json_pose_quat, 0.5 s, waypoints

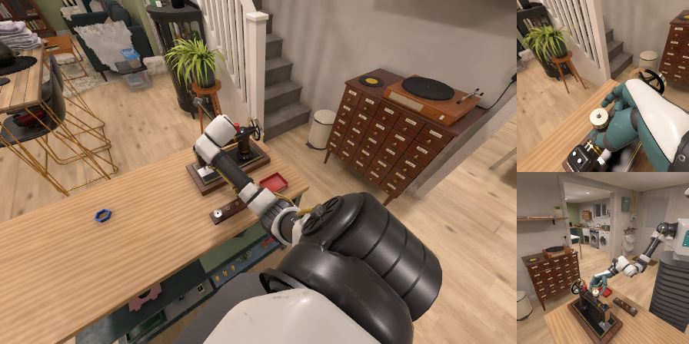R 598 -431 244, 70 12 -71, 17 -99 0, 31, tips 15 15 124, 15 78 126, 6 44 74, -10 40 66, -22 39 59. Base. Head -49 49. Camera 44 -64 731, 43 -50 -76, -76 -65 0
{"arm": {"position": [0.598, -0.431, 0.244], "rotation": [0.032, -0.920, -0.077, -0.382], "gripper": 0.031, "thumb": [0.015, 0.015, 0.124], "index": [0.015, 0.078, 0.126], "middle": [0.006, 0.044, 0.074], "ring": [-0.010, 0.040, 0.066], "little": [-0.022, 0.039, 0.059]}, "base": [0.000, 0.000, 0.000], "head": [-0.859, 0.851]}

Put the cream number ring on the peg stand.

{"arm": {"position": [0.599, -0.431, 0.243], "gripper": 0.018, "thumb": [0.015, 0.025, 0.124], "index": [0.015, 0.068, 0.125], "ring": [-0.010, 0.040, 0.065]}}
